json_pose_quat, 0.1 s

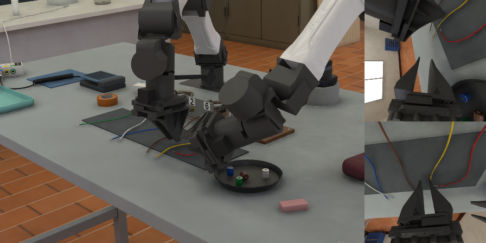R 451 -75 845, 8 1 -100, -1 100 0, 18. L 520 32 880, 29 -85 -44, -30 36 -88, 26. Camera 1302 758 1293, -68 -65 -33, -68 73 -4
{"right": {"position": [0.451, -0.075, 0.845], "rotation": [0.042, -0.007, 0.999, 0.002], "gripper": 0.018}, "left": {"position": [0.520, 0.032, 0.880], "rotation": [0.041, -0.211, 0.823, -0.526], "gripper": 0.026}}

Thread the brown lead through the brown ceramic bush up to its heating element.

{"right": {"position": [0.452, -0.075, 0.851], "rotation": [0.045, -0.015, 0.999, 0.003]}, "left": {"position": [0.520, 0.041, 0.881], "rotation": [0.043, -0.268, 0.831, -0.486], "gripper": 0.025}}
